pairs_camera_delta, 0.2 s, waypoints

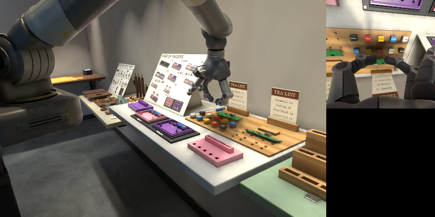R 200 -25 877, 7 90 43, -50 -34 80, 19, tips 0 -23 157, 30 122 159, 0 19 159, -30 125 157. Base. Camera 327, -7 -96 -29

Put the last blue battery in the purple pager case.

position x=+55 y=+7 z=+17 rotation rx=+0.0 ry=+0.4 rz=-0.4 grip=+1 thumb thumb_x=+0 thumb_y=+0 thumb_z=+0 index index_x=+0 index_y=+3 index_z=-4 middle middle_x=+0 middle_y=+1 middle_z=+0 ring ring_x=+0 ring_y=+0 ring_z=+0 | base forward=+0 left=+0 turn_left=+0.0
